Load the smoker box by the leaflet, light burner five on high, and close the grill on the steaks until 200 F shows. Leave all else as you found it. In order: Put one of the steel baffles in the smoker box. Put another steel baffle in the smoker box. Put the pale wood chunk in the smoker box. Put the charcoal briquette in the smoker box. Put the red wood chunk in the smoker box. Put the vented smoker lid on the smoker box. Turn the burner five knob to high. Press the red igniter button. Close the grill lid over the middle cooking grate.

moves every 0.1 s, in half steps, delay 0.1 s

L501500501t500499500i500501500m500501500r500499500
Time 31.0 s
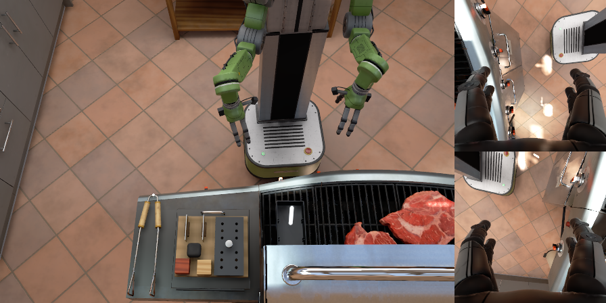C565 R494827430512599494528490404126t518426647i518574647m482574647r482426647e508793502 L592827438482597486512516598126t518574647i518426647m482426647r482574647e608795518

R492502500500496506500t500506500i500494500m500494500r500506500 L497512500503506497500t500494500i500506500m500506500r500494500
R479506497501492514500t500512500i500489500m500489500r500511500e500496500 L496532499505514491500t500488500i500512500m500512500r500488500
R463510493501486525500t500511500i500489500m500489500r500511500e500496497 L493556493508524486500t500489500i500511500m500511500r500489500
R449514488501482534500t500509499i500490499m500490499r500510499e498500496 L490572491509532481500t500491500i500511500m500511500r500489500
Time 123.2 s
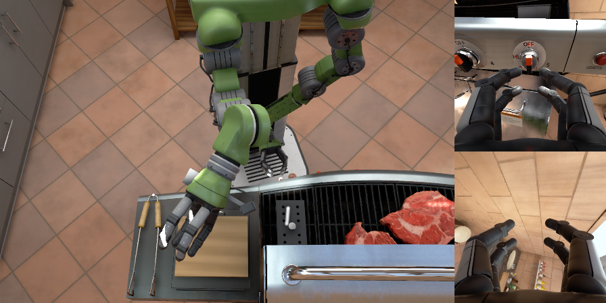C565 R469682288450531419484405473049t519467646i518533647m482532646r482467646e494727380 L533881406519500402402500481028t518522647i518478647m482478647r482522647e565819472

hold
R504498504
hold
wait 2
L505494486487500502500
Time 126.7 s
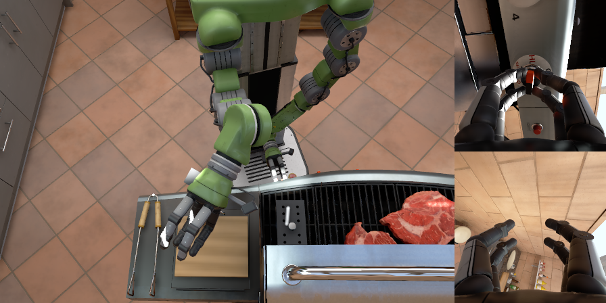C565 R470682288451531419484405473049t519467646i518533647m482532646r482467646e494727380 L536878394518486403500401515008t519512646i518489645m482487646r482509645e569826469

Lt500484492i500519490m500524488r500481491
Lt500484492i500520490m500525487r500480490
Lt500483491i500521489m500526486r500479489
L499500501500500500500t500482491i500522488m500527486r500478489
Lt500481490i500523487m500528485r500477488
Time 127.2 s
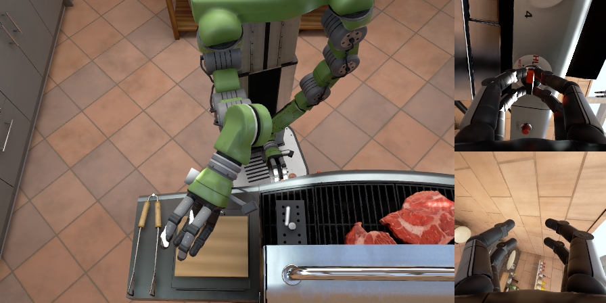C565 R470682288451531419484405473049t519467646i518533647m482532646r482467646e494727380 L536878394518486403507402516007t519511646i518489645m482488646r482510644e569826470

Lt499480490i500524486m500529484r500475487
Lt499480489i500525485m500530483r500474486
Lt500482491i500522488m500527486r500478489
Lt500492497i500510496m500512495r500490496
Lt500501500i500499500m500500501r500500501
L499498501t500501500i500499500m500499500r500501500
Lt500501500i500498500m500498500r500501500
Lt500502499m500498499r500501499
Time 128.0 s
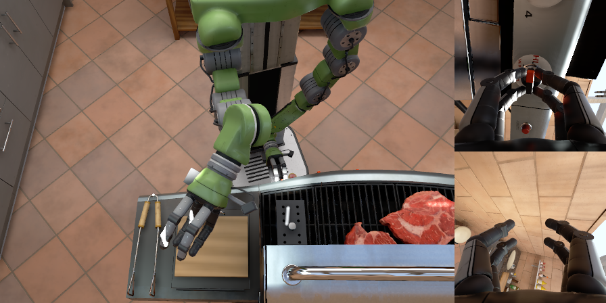C565 R470682288451531419484405473049t519467646i518533647m482532646r482467646e494727380 L536878394518486403508402516011t519513646i518487646m482485646r482512645e569826470

Lt500505500i500496500m500496500r500504500
Lt500507500i500493500m500494500r500509501
Li500493501
Lt500503500
